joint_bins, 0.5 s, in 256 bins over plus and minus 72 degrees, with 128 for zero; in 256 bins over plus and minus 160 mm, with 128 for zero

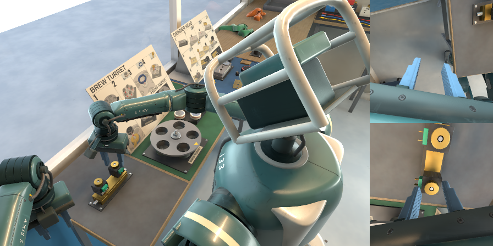R joints 85 -6 -79 61 -100 97 125, 495 91 101, 1 0 -100, 85 52 1, 39. L joints 109 73 -97 114 -81 99 -154, 391 341 170, 0 1 -100, -26 -97 -1, 40. Torso joints 354. Base. Camera -30 390 761, 46 -60 -66, -79 -61 0

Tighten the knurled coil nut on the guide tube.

142 132 130 139 143 136 136 130 128 128 128 128 128 127 128 94 130 128 128 128
